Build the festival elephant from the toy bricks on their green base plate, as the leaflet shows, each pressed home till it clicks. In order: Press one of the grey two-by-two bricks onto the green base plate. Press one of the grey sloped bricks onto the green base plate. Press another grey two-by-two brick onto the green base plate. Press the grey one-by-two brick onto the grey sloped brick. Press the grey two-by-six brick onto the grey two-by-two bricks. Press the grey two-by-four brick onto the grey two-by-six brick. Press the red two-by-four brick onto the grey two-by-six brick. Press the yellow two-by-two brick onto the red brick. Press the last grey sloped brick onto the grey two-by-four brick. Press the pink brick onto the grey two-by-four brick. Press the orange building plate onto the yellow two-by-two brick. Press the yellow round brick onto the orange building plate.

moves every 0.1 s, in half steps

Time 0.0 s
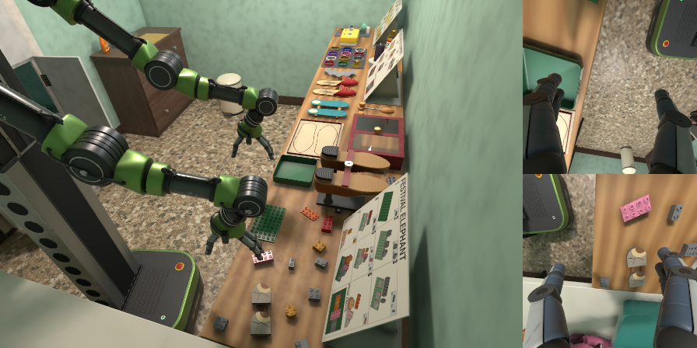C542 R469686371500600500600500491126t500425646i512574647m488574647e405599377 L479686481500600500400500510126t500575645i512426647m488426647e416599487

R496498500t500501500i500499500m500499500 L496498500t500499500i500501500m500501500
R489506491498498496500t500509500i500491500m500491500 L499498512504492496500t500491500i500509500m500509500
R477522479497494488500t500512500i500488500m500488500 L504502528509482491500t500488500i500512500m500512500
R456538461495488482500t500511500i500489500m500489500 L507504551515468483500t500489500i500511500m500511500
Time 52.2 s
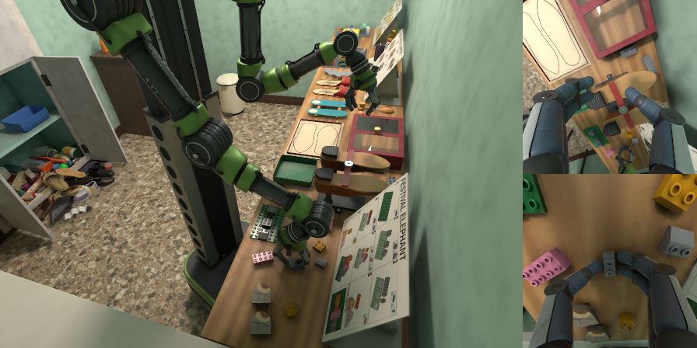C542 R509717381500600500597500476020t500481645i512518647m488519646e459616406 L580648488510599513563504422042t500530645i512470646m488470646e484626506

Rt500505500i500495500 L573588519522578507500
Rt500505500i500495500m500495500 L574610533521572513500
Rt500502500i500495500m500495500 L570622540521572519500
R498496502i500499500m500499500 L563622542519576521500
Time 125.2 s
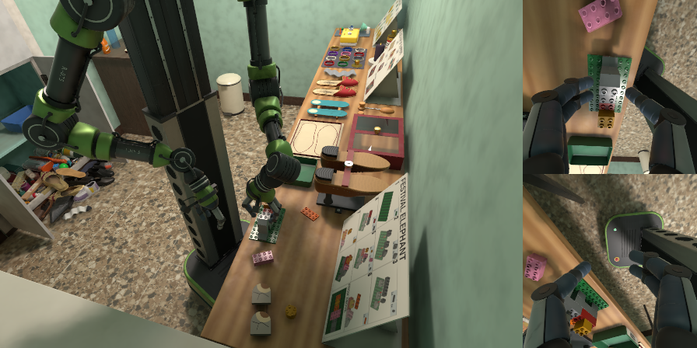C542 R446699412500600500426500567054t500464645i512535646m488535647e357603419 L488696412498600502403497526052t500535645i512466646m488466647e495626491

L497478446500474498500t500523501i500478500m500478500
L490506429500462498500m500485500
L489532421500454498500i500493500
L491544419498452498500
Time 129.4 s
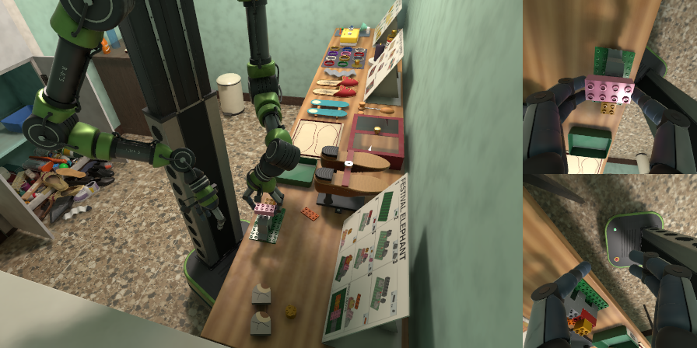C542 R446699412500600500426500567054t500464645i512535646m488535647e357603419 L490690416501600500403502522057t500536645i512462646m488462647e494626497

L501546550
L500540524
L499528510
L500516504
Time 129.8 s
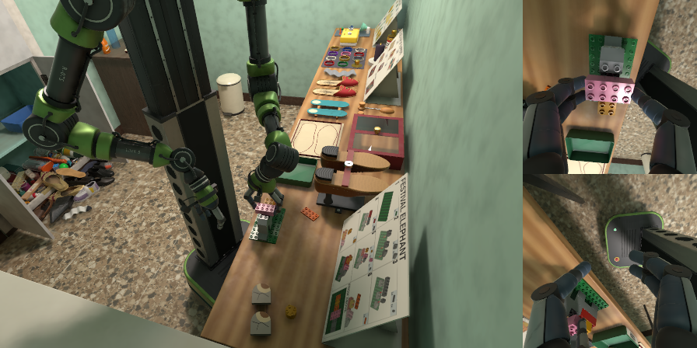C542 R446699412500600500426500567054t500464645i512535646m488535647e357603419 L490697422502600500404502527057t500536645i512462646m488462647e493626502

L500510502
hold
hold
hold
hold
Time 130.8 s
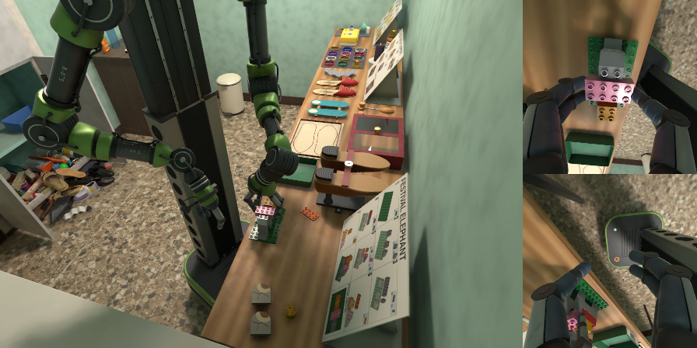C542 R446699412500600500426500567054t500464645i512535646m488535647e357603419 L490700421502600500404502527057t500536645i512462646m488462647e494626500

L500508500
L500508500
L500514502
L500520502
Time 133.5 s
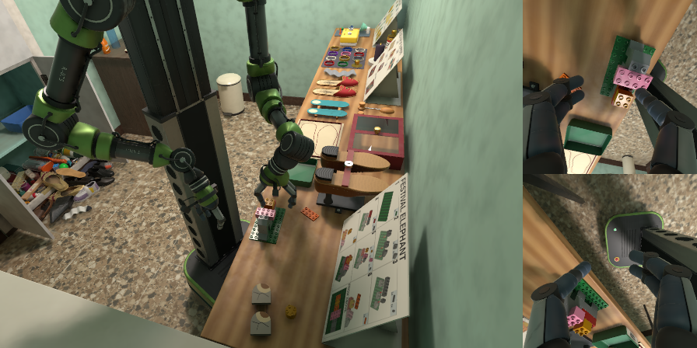C542 R446699412500600500426500567054t500464645i512535646m488535647e357603419 L502690421502600499400502502073t500545645i512456646m488456647e493626503

L613542515500416500500
L605568521500420500500
L585584521502426498500
L563586520502434498500
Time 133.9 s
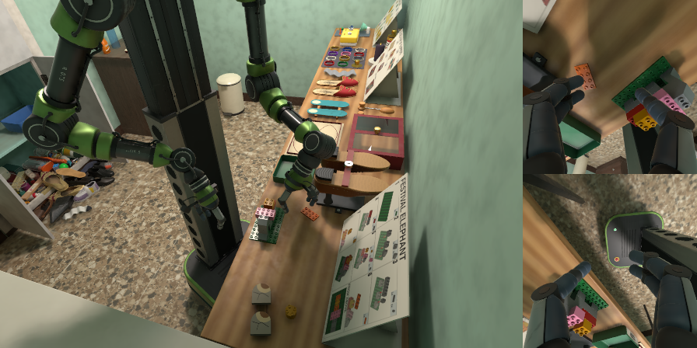C542 R446699412500600500426500567054t500464645i512535646m488535647e357603419 L520699423501600501410501457073t500545645i512456646m488456647e493627504

L539578517502448498500
L521568513500462498500
L509550509500476498500
L502532506
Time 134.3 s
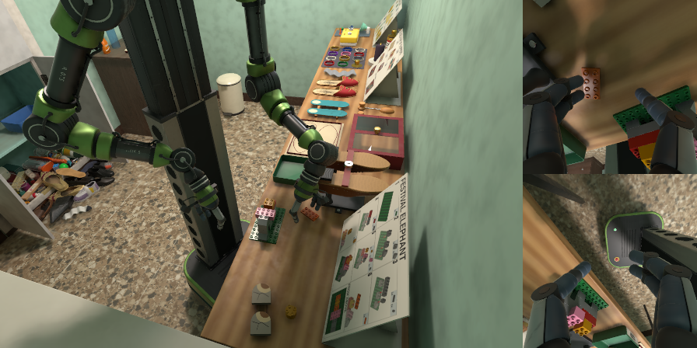C542 R446699412500600500426500567054t500464645i512535646m488535647e357603419 L525710425501600502423502436073t500545645i512456646m488456647e493627504

L500518502
L500510502
hold
L500502502
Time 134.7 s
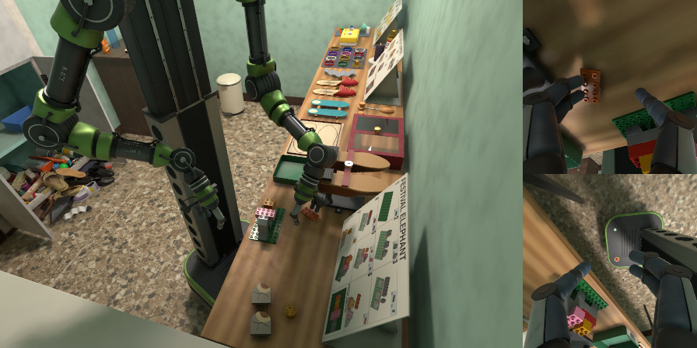C542 R446699412500600500426500567054t500464645i512535646m488535647e357603419 L525713425501600502425502434073t500545645i512456646m488456647e494627504

hold
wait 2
Lt500491500i500509500m500508500
Lt500496500i500503500m500503500
Lt500485498i500511499m500511499
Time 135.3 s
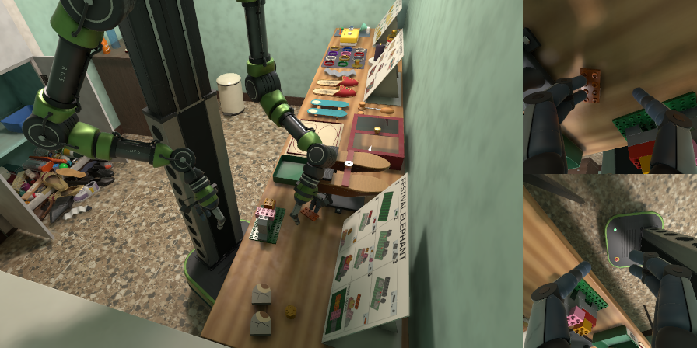C542 R446699412500600500426500567054t500464645i512535646m488535647e357603419 L525713426501600502425502434063t500540645i512461646m488460647e493627504

Lt500495500i500505500m500505500
Lt500495500i500505500m500505500
Lt500494500i500505500m500505500
Lt500483496i500512498m500513498
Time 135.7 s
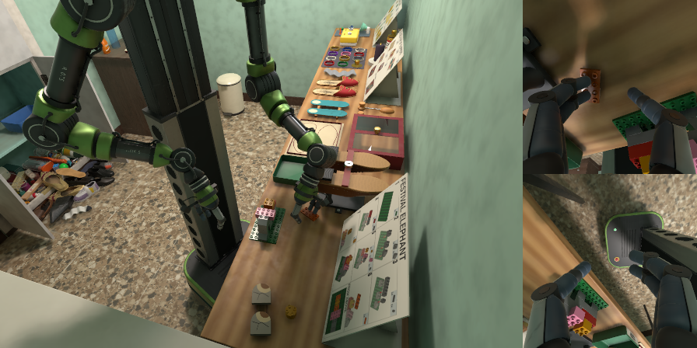C542 R446699412500600500426500567054t500464645i512535646m488535647e357603419 L525713426501600502425502434052t500534645i512466646m488465646e493627504

Lt500497500i500503500m500503500
Lt500506502i500498501m500498501
Lt500511502m500494501
hold
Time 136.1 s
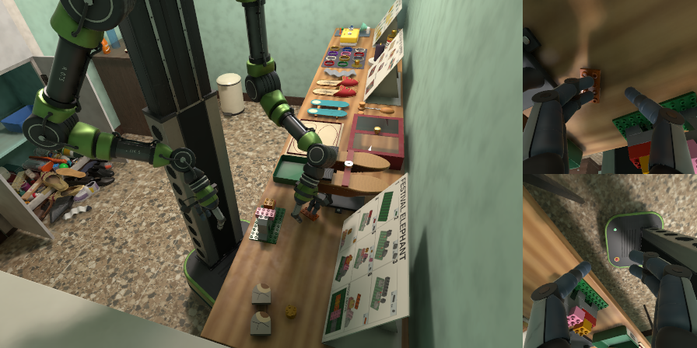C542 R446699412500600500426500567054t500464645i512535646m488535647e357603419 L525713426501600502425502434046t500532645i512469646m488469647e493627504

Lt500502500
Li500499500
L500508500
L500514502
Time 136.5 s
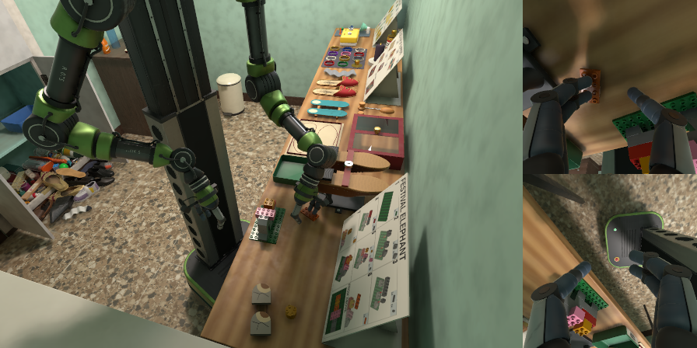C542 R446699412500600500426500567054t500464645i512535646m488535647e357603419 L525714425501600502425502434050t500534645i512467647m488467647e494627504

L498520502
L500518502
L500514500
hold
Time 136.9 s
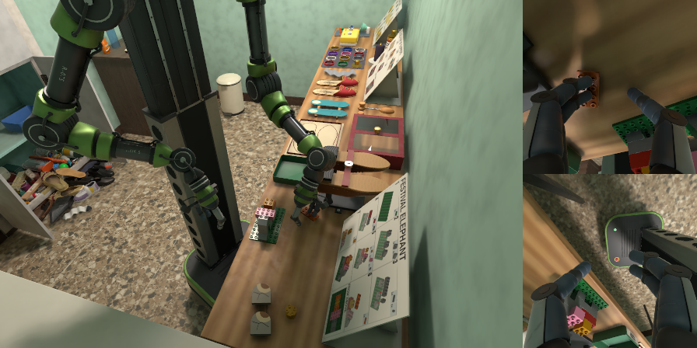C542 R446699412500600500426500567054t500464645i512535646m488535647e357603419 L525716426501600502425502434050t500534645i512468646m488467646e494626503

L494502498
L488502493
L483502487
L477502483
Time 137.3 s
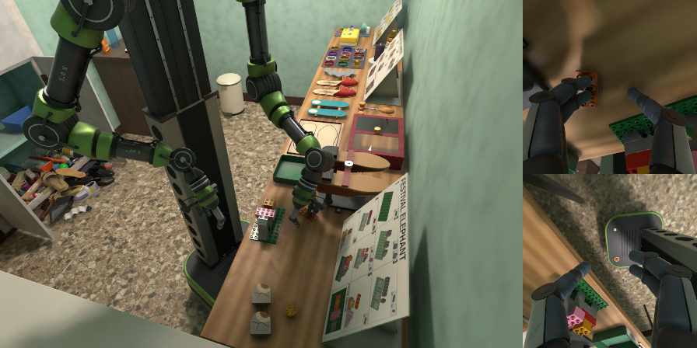C542 R446699412500600500426500567054t500464645i512535646m488535647e357603419 L523716424502600502425503434051t500534645i512466646m488467646e494626503

L471502480
L469502480
L471502480
L475502484
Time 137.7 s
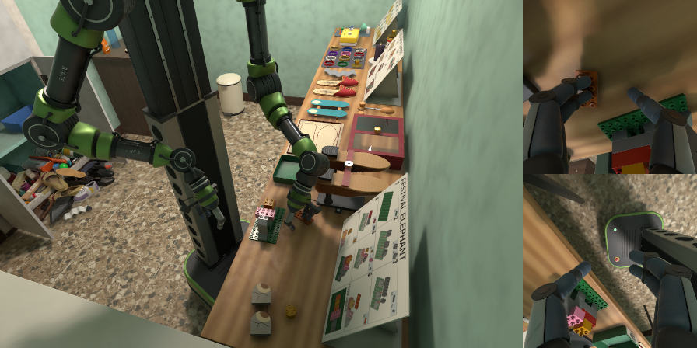C542 R446699412500600500426500567054t500464645i512535646m488535647e357603419 L519716421502600502425503434051t500534645i512466646m488467646e494626502

L483502491i500502501
hold
L496502500
Li500504500
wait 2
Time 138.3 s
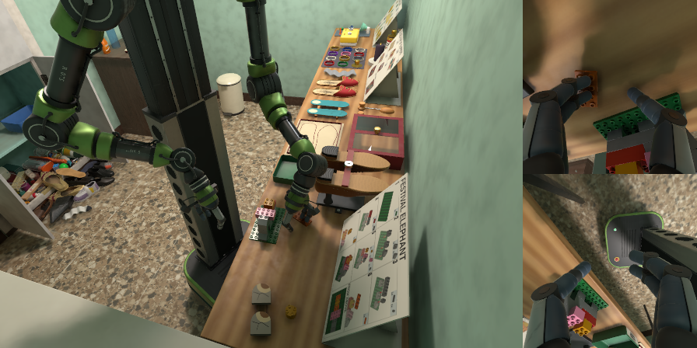C542 R446699412500600500426500567054t500464645i512535646m488535647e357603419 L517716419502600502425503434051t500534645i512466647m488467646e495626501

L498488502t500492500i500509500m500508500
L500472504500502500500t500489500i500513500m500512500
L505456514498504500500t500497500i500502500m500502500
L513448523498506502500t500487496i500510497m500510497
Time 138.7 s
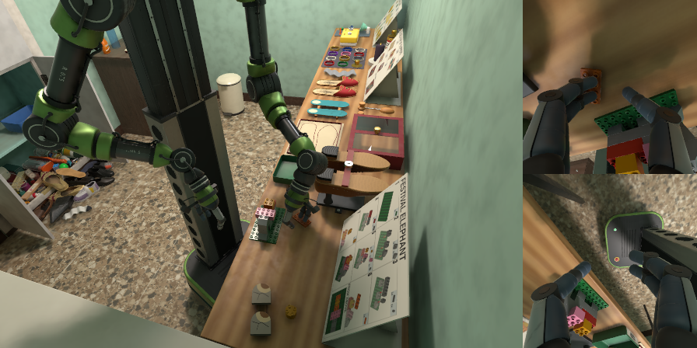C542 R446699412500600500426500567054t500464645i512535646m488535647e357603419 L517713420502600502424503435034t500526645i512475647m488475647e494627503

L520452533498498504500t500497500i500504500m500503500
L526462536498490504500t500491498i500508498m500507499
L524484536498488502500t500484494i500514496m500513497
L518506531t500499500i500502500m500501500
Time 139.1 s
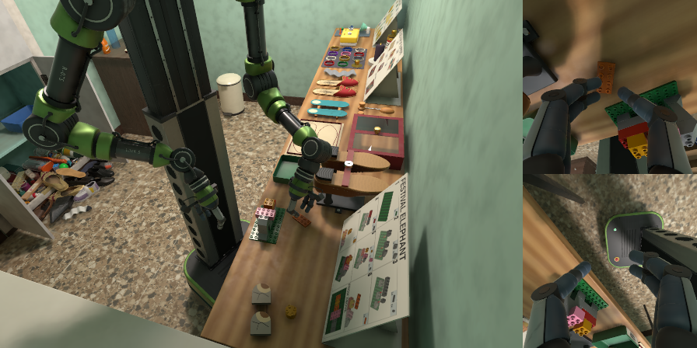C542 R446699412500600500426500567054t500464645i512535646m488535647e357603419 L521706425500600500426500433018t500516643i512482645m488481645e491626508

L511518521500496500500t500506503i500496502m500497502
L505518510
L502514504t500506502
L500508502m500499500
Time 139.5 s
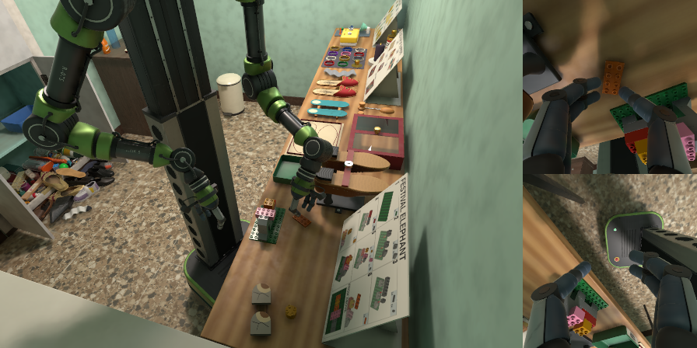C542 R446699412500600500426500567054t500464645i512535646m488535647e357603419 L522709428500600500427500431025t500522646i512479647m488479647e490626508

L500504502
L500502502
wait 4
L500500500
hold
hold
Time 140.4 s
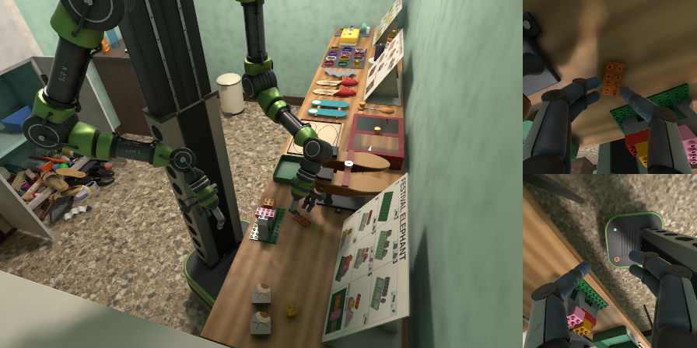C542 R446699412500600500426500567054t500464645i512535646m488535647e357603419 L522710428500600500427500431026t500522645i512479647m488479647e491626508

L498516498500502500500t500498500i500502500m500501500
L496530496500506500500t500494498i500505499m500505499
L496536496500508500500t500498499i500502499m500502499
L496532496t500493498i500506498m500506498
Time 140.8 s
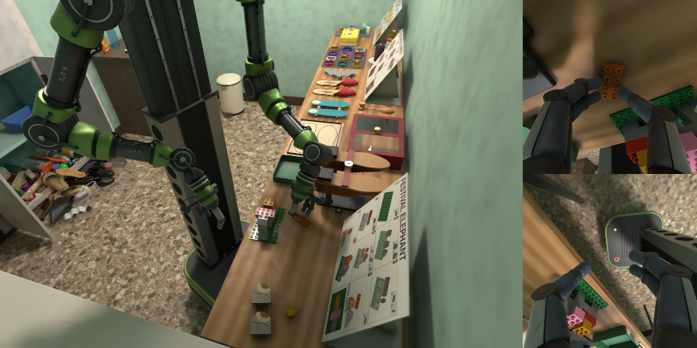C542 R446699412500600500426500567054t500464645i512535646m488535647e357603419 L522713427500600500426500433020t500519644i512482646m488482646e492626506

L496522498500504500500t500502502i500499501m500499501
Lt500502501i500498501
hold
hold
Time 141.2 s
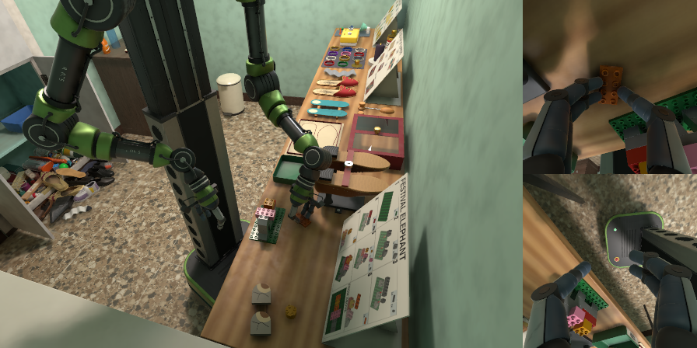C542 R446699412500600500426500567054t500464645i512535646m488535647e357603419 L521716426500600501425501434021t500519645i512482646m488481647e493627505

hold
hold
R511498487500506500500 Lt500496500i500505500m500506500
R524498469500510500500
R539500448500516500500 Li500505500
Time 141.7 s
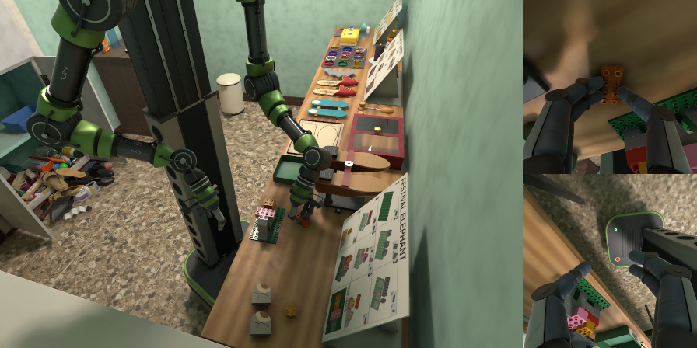C542 R447699410500600500428499569054t500464645i512535646m488535647e358604425 L521716426500600501424501434017t500518645i512484647m488484647e493627505

R554500435500516500500 Lt500496501i500505500m500506500
R567504418498516500500 Lt500496500i500505500m500501499
R578508407498514500500 L500498502t500501500i500505500
R585514399500510500500 L500488502500502500500t500496498i500502499m500504498
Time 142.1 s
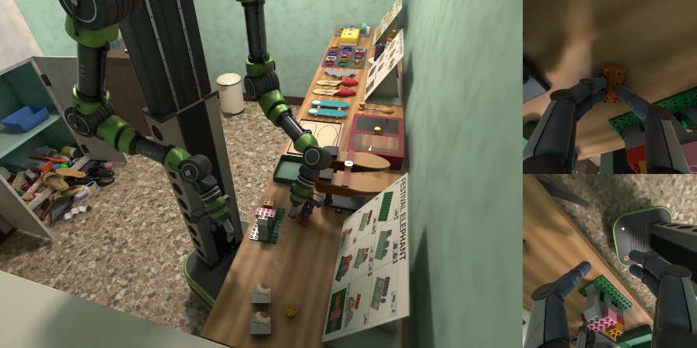C542 R456699401500600500433499574054t500464645i512535646m488535647e372612443 L521716427500600500424500434013t500517646i512487647m488487647e493627505

R589516397500508500500 L498472502500504500500t500494497i500504498m500506498
R591516398500506500500 L492450501500512500500t500493498
R591512400498506500500 L480434505500524500500t500495498i500503499m500505499
R589510397498508500500 L467424512500542500500t500501502i500501501m500500502
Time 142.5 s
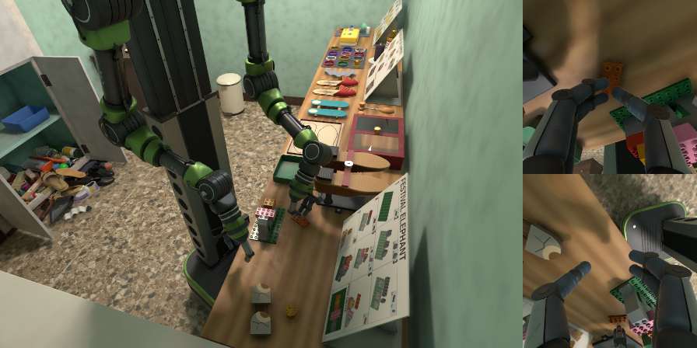C542 R470702384500600501437499578054t500464645i512535646m488535647e392621440 L521711427500600500422500437003t500511644i512490645m488492645e491626507

R587506397498510500500 L457420515500558500500t500500502i500502501m500501502
R587504397500510500500 L447420519500570500500i500503501m500502501
R587502397500512500500 L437422520500576500500t500496500i500504500m500504500
R580502409498510500500 L433432518502572502500t500495500i500504500
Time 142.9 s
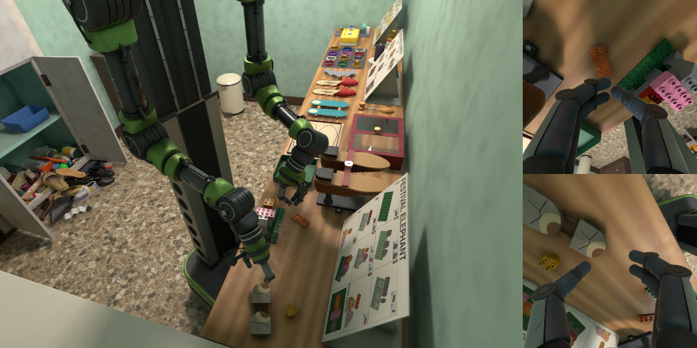C542 R487704365499600501442499581054t500464645i512535646m488535647e410626429 L512696429501600499404501471000t500510645i512493647m488494647e490626511

R554502439498508500500 L451454511502550502500
Lt500497499i500503499m500503499
Lt500491496i500508497m500509497
Lt500486492i500512494m500513494
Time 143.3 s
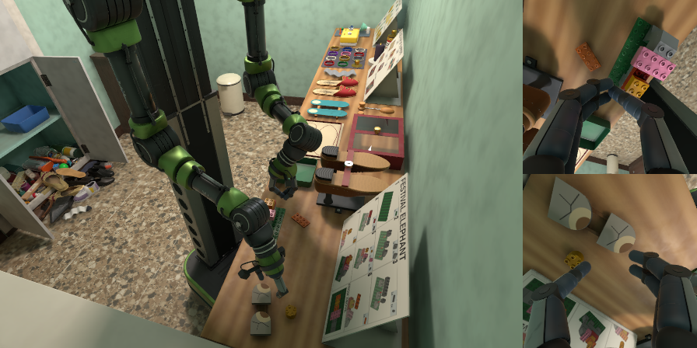C542 R494704357499600501445499583054t500464645i512535646m488535647e418627423 L506691430500600500400500492000t500506645i512496646m488497646e490626511

Lt500489494i500510495m500510495
Lt500496498i500504498m500503498
R502500498 Lt500500501i500501500m500501500
R509500489500502500500 L506506500500494500500t500505501i500495501m500495501
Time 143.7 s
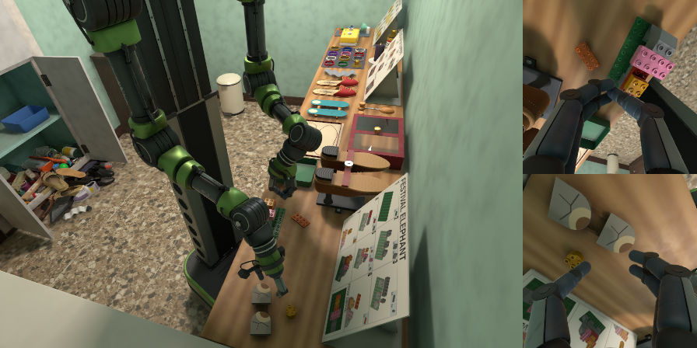C542 R494704357499600500444499583054t500464645i512535646m488535647e419627423 L506691431500600500400500492000t500505644i512498646m488498646e490626511

R517502477 L510512499500486500500t500512501i500487501m500487501
R530504464500504500500 L518520495500476500500t500516501i500482501m500482501
R541506453500504500500 L524526494500468500500t500514501
R547506449500506498500 L531532492500460500500m500490500
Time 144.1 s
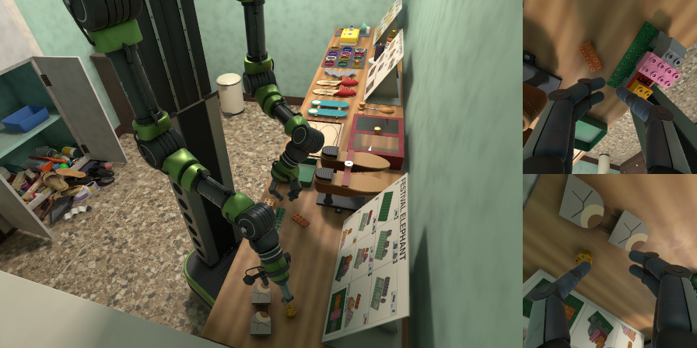C542 R498705352499600500446499584054t500464645i512535646m488535647e424626419 L509694430500600500402500481020t500519646i512483647m488483647e490626510

R549508449498506498500 L535538492500456500500
R543514459 L539540490498452500500
R532520470 L539542490498452498500
R517520483 L535540492498456498500
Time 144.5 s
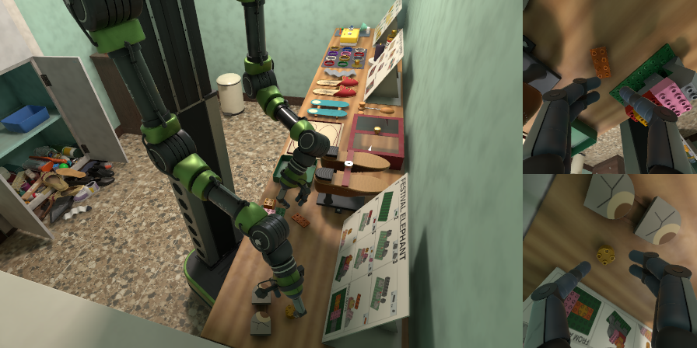C542 R505707344500600500448500586054t500464645i512535646m488535647e433625411 L514699428499600500409499460027t500523646i512479647m488479647e490626509

R506516492 L531536492500460498500
R502512498 L524536496500468500500
L516536497500476500500
R500504502 L510530499
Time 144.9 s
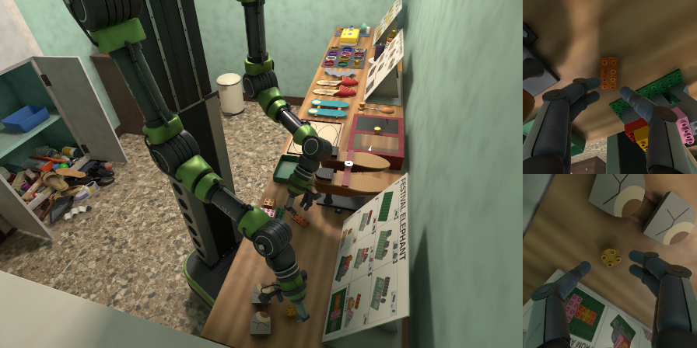C542 R506710343500600500448500586054t500464645i512535646m488535647e435624410 L519707427499600501420500440027t500523646i512479647m488478647e491626508

L504522498498492498500
R498500502 L500514500
L498508502
L498504502500500500500
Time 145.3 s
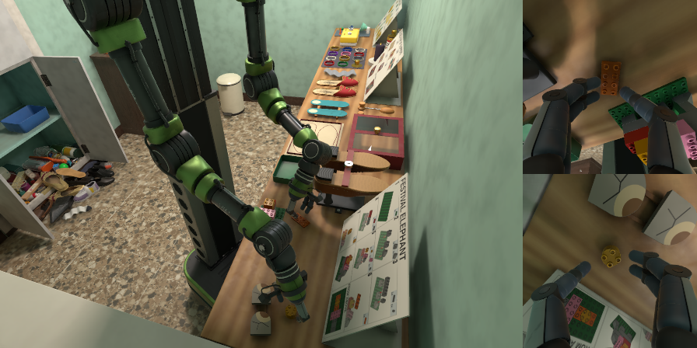C542 R506710343500600500448500586054t500464645i512535646m488535647e435624410 L520710426500600500422500437027t500523646i512479647m488478647e491626508

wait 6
R498498500
hold
hold
hold
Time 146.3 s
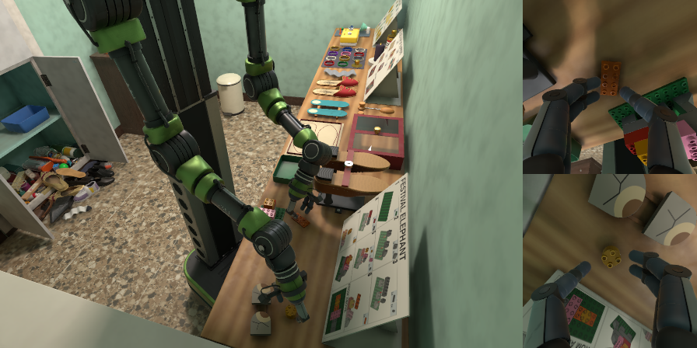C542 R506710343500600500448500586054t500464645i512535646m488535647e435624410 L520710426500600500422500437027t500523646i512479647m488478647e491626507

L500514502t500499500i500501500
L500528502t500495499i500504499m500503500
L500534500t500498500i500501500m500502500
L498532500t500496499i500503499m500503499
